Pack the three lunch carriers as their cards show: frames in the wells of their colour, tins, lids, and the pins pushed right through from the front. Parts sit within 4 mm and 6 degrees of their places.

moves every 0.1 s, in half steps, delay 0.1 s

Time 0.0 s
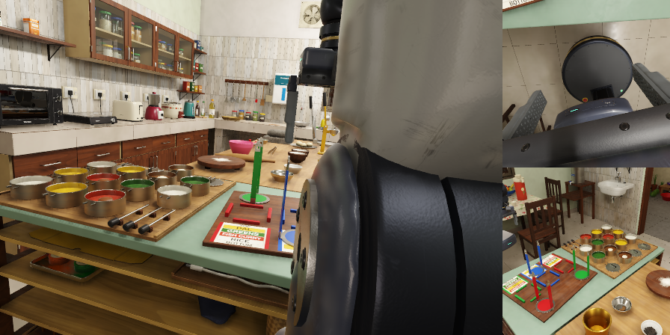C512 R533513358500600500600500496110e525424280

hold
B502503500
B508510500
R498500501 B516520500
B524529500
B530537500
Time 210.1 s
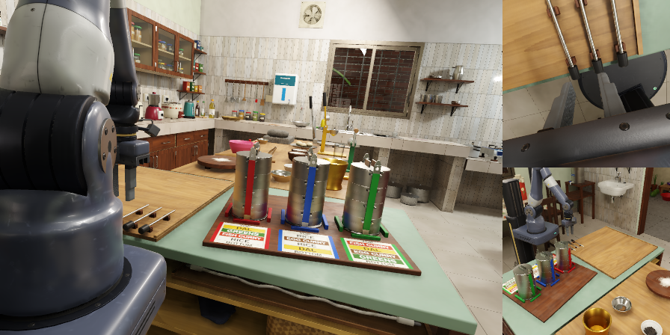C512 R433559403501600501596499474031e442429357

R486524495500500503500
R497508500
hold
hold
hold
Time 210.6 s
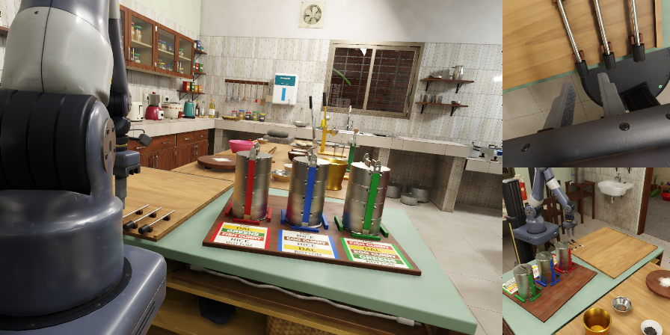C512 R430563402500600500596500473031e439431362

hold
hold
R503500500
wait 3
R498526501500502500500
R495552504500504500500
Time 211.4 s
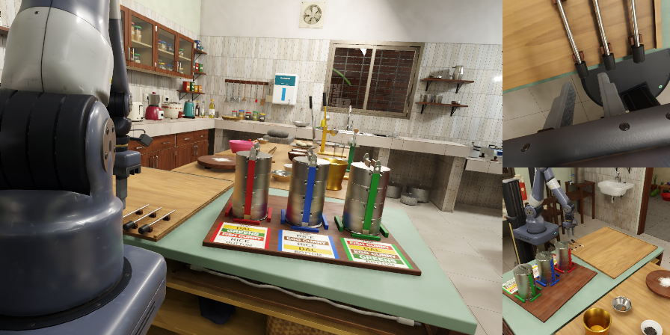C512 R430565402500600501596500472031e439432364

R497556502
R500542500
R502522499
hold
hold
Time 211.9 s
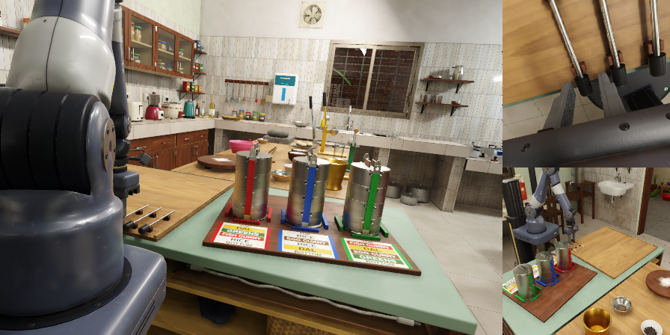C512 R429575403500600500596500471031e436437374

R502498499500500500476
hold
hold
hold
R502500499
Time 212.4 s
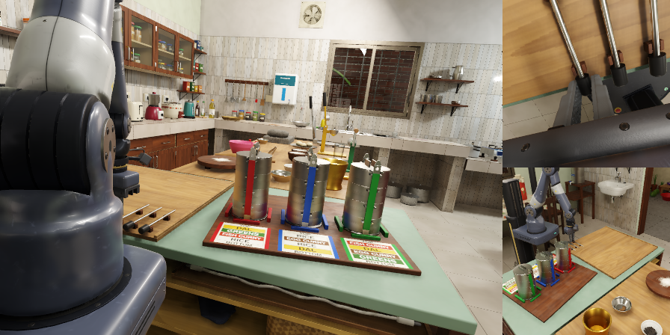C512 R429575403500600500596500471015e436437374

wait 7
R503474498
R509446496
R535436490500498500500
R561436485500496500500
R581442482500494500500
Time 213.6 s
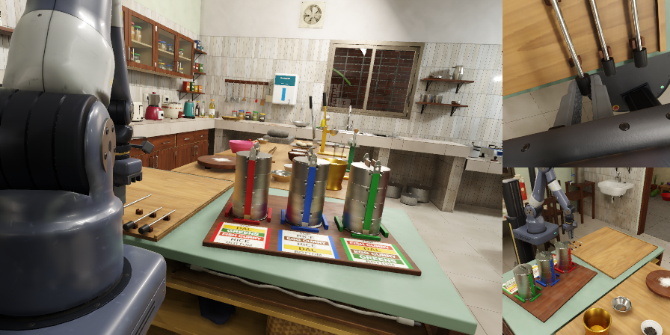C512 R432566402500600500596500472015e440432364

R592448480502494499500
R595450477500494497500
R597448476499492498500
R598448478499492498500
R598448478500494497500
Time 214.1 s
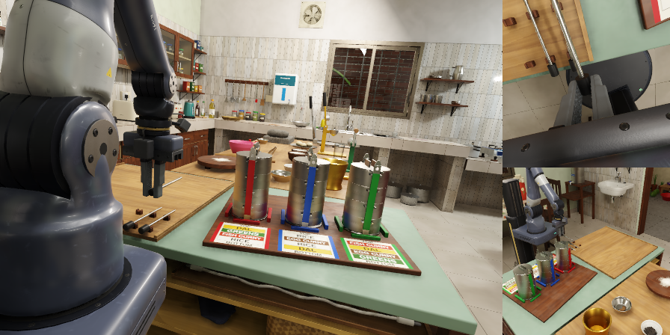C512 R456551396499600501597501478015e450425344

R598448478500494497500
R599448477499494498500
R599448477499494498500
R598450478500492497500
R595458480500492497500
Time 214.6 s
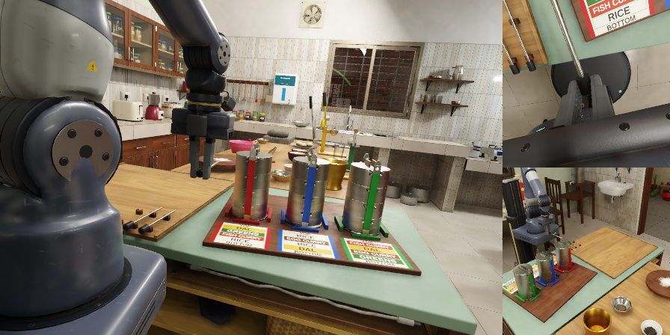C512 R482537389499600501599501483015e450424333

R584470483499494498500
R556496489
R532518494
R513518498
hold
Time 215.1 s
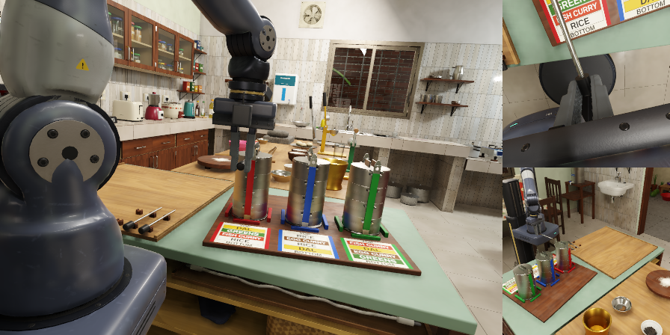C512 R500532385500600501599500487015e453424334

hold
hold
hold
R498500501
hold
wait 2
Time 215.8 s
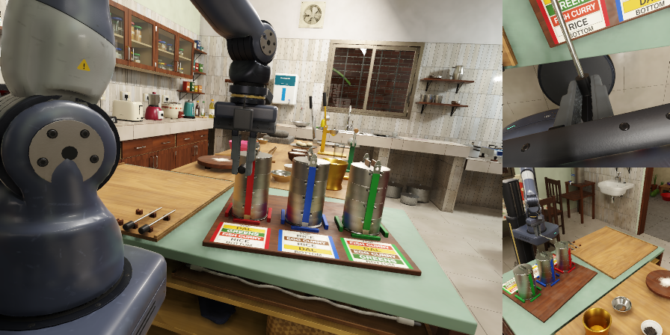C512 R500533385500600501599500487015e454424335

R502502523
R504502542
R505500541
R504500529
R503500525
